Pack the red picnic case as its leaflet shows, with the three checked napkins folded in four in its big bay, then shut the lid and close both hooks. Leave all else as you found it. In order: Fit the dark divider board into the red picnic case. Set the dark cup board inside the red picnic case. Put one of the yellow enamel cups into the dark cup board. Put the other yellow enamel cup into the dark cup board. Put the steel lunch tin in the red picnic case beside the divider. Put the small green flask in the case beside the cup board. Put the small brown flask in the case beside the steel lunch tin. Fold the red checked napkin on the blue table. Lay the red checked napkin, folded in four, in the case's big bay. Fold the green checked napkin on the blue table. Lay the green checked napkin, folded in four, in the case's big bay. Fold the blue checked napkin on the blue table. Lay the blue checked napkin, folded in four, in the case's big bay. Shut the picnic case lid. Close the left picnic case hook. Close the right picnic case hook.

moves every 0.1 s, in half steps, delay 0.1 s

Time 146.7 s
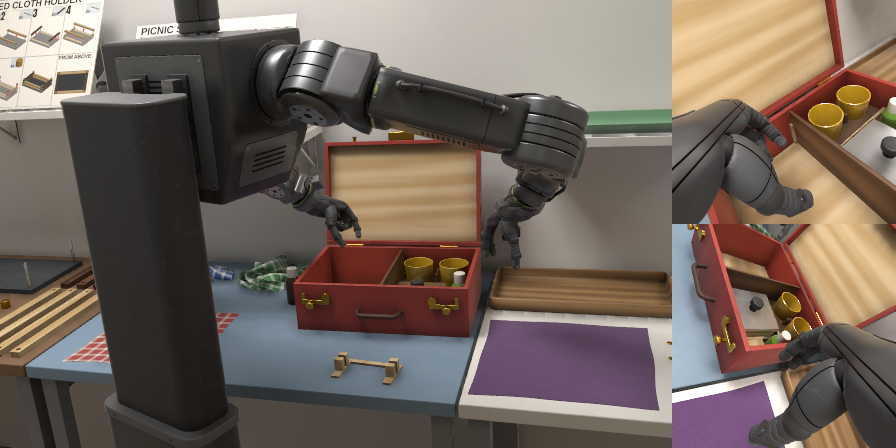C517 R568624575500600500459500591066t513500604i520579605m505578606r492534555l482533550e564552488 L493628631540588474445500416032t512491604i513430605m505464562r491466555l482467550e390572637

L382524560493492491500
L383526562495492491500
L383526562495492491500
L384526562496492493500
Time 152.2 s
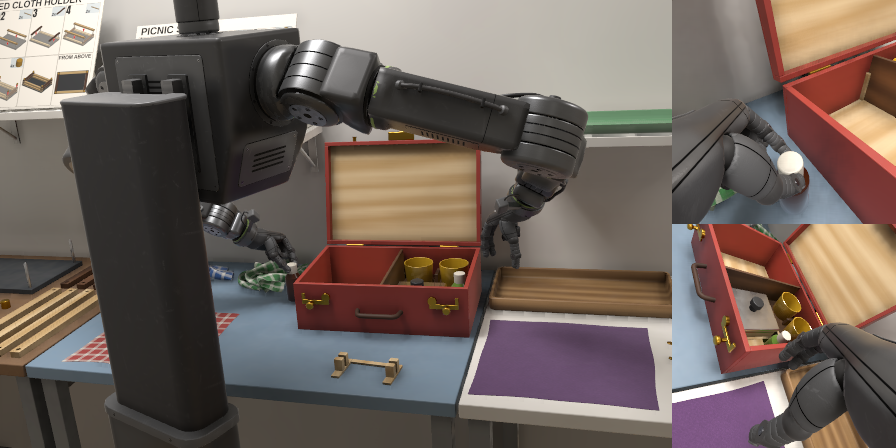C517 R568624575500600500459500591066t513500604i520579605m505578606r492534555l482533550e564552488 L463645648550582473453500412009t512476604i513446605m506463553r492466548l482466544e368568628

L499402498
L499392498
L502392493
L519404478499504498500
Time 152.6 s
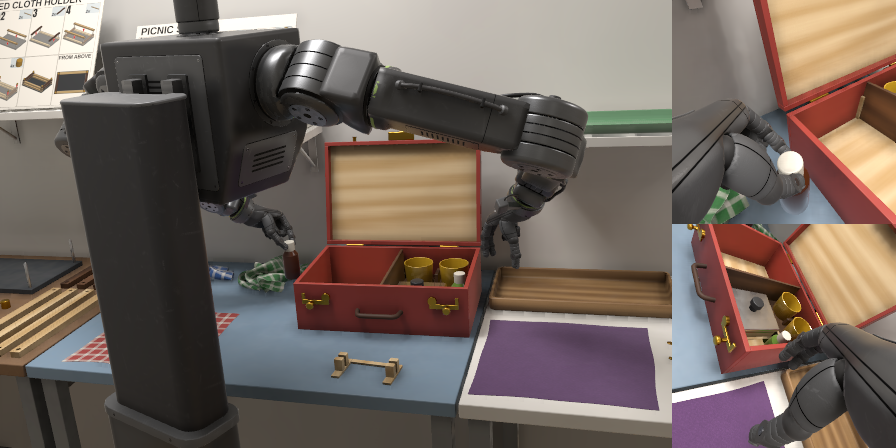C517 R568624575500600500459500591066t513500604i520579605m505578606r492534555l482533550e564552488 L463629648550582473453500412009t512476604i513446605m506463553r492466548l482466544e364558631

L539424460499508498500e509474518
L559446444499512498500
L571464436500516500500
L581476433500518500500
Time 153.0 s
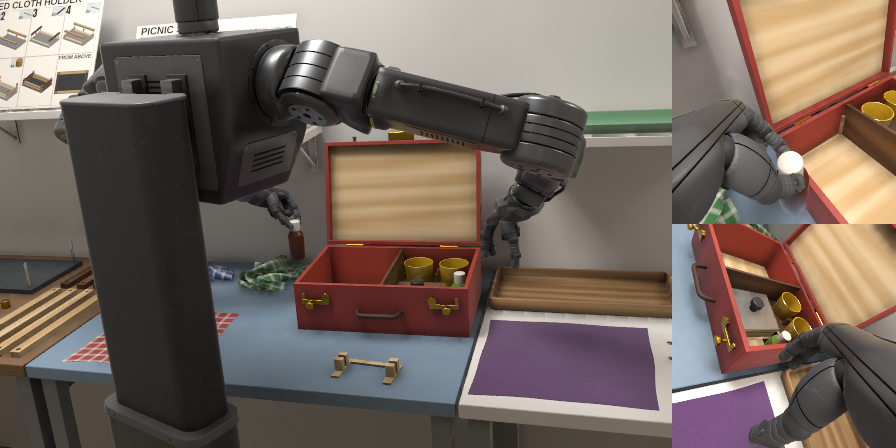C517 R568624575500600500459500591066t513500604i520579605m505578606r492534555l482533550e564552488 L471619641549582471449500414009t512476604i513446605m506463553r492466548l482466544e367556634

L587484434500520500500
L590490437499520498500
L594494442499520498500
L597498446500522500500
